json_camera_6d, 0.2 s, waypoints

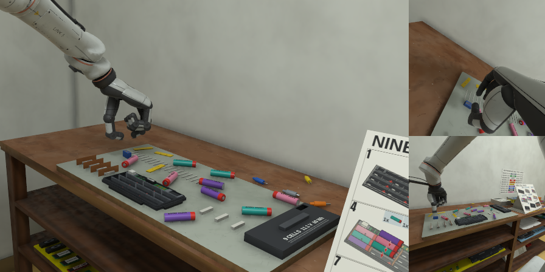R -221 11 1253, -5 96 27, 79 -13 60, 10, tips 25 44 155, 25 89 157, 9 62 105, -14 57 94, -30 55 85. Base. Camera 437, 5 -96 -28
{"arm": {"position": [-0.221, 0.011, 1.253], "rotation": [-0.609, -0.246, 0.754, 0.791, -0.129, 0.598], "gripper": 0.010, "thumb": [0.025, 0.044, 0.155], "index": [0.025, 0.089, 0.157], "middle": [0.009, 0.062, 0.105], "ring": [-0.014, 0.057, 0.094], "little": [-0.030, 0.055, 0.085]}, "base": [0.000, 0.000, 0.000]}

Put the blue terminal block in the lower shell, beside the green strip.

{"arm": {"position": [-0.222, 0.020, 1.254], "rotation": [-0.607, -0.249, 0.755, 0.793, -0.128, 0.596], "gripper": 0.010, "thumb": [0.025, 0.044, 0.155], "index": [0.025, 0.089, 0.156], "middle": [0.009, 0.062, 0.105], "ring": [-0.014, 0.057, 0.094], "little": [-0.030, 0.055, 0.085]}, "base": [0.000, 0.000, 0.000]}
